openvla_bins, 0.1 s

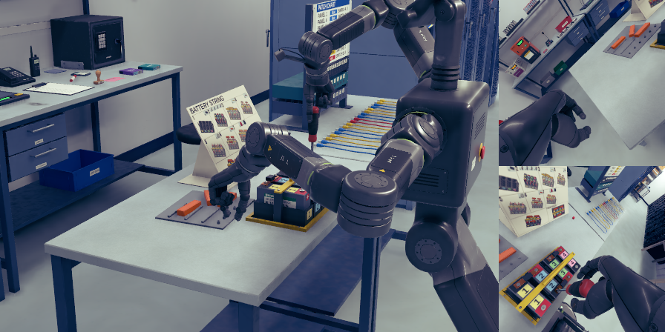R 179 -141 1986, -6 99 15, 27 -13 96, 39, tips 15 20 124, 24 74 126, 6 74 126, -10 40 66, -21 39 59. L -39 107 1563, 0 95 32, 81 18 -55, 6, tips 16 -32 124, 16 -62 126, 6 -43 74, -10 -40 66, -22 -39 59. Base. Camera 792, 0 -95 -31

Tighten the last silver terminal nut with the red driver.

128 127 127 126 87 113 102 128 128 128 128 128 128 128 128 128 128 128 128 128 128 128 128 128 128 128 128 128 16 128 128 128 128 128 128 128 128 128 128 128 128 128 128 128 128 128 128
